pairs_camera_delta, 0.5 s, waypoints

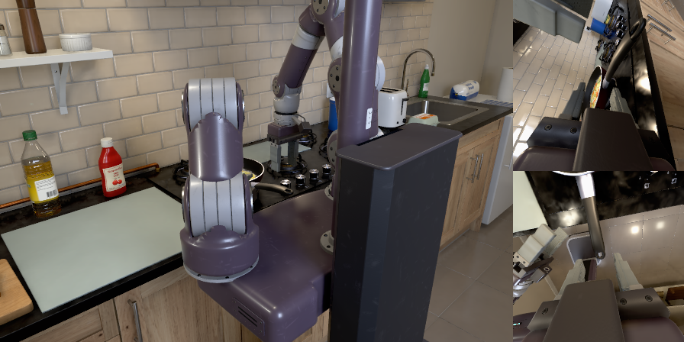R 79 -21 1154, -1 92 40, 75 -26 61, 56. L -22 44 1166, 27 -25 93, 18 96 20, 48. Base. Camera 1523, -2 -93 -38

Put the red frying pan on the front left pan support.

done
